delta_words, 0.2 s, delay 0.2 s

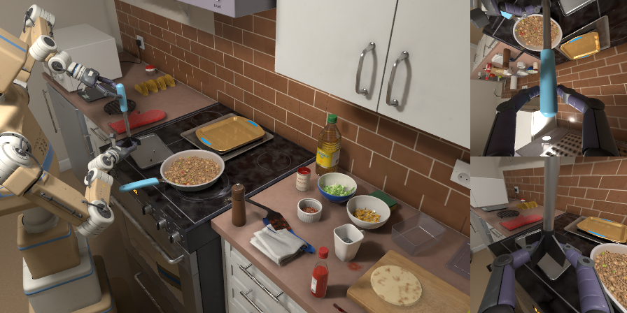R -462 878 1426, 21 20 96, 98 0 -21, 13, tips 0 -17 144, 0 12 146. L -464 656 1437, 83 56 2, -3 0 100, 22, tips 0 19 145, 0 -19 146. Base. Camera 1946, -2 56 83, 100 3 0

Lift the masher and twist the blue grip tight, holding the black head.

R right 0 tipaway 0 close 12t500526489i500455464 L right 1 up 1 near 1 close 15t500470484i500543473 B500500500
